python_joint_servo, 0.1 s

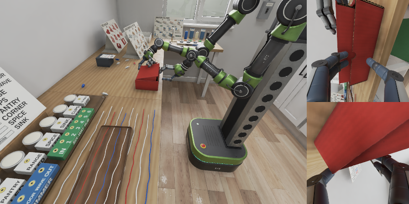R joints 3 25 77 35 -62 -124, 712 -69 84, 18 91 -37, -79 36 50, 74, tips 0 -46 145, 12 45 147, -12 45 147. L joints -35 0 112 -16 -89 33, 566 11 64, 93 2 -37, -37 -1 -93, 42, tips 0 29 145, 12 -31 147, -12 -29 147. Torso joints 550. Base. Camera 581 891 506, 4 -79 -62, -100 -8 4
right.servo_j([0.050, 0.435, 1.349, 0.605, -1.074, -2.161])
right.gripper.move(0.074)
right.move_thumb(0.000, -0.046, 0.145)
right.move_index(0.012, 0.045, 0.147)
right.move_middle(-0.012, 0.045, 0.147)
left.servo_j([-0.613, 0.006, 1.959, -0.281, -1.555, 0.578])
left.gripper.move(0.042)
left.move_thumb(0.000, 0.029, 0.145)
left.move_index(0.012, -0.031, 0.147)
left.move_middle(-0.012, -0.029, 0.147)
torso.move(0.550)
base.move(0.000, 0.000, 0.000)

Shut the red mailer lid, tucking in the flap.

right.servo_j([0.052, 0.428, 1.354, 0.611, -1.065, -2.179])
right.move_index(0.012, 0.043, 0.147)
left.servo_j([-0.601, 0.083, 2.023, -0.193, -1.822, 0.528])
left.move_index(0.012, -0.030, 0.147)
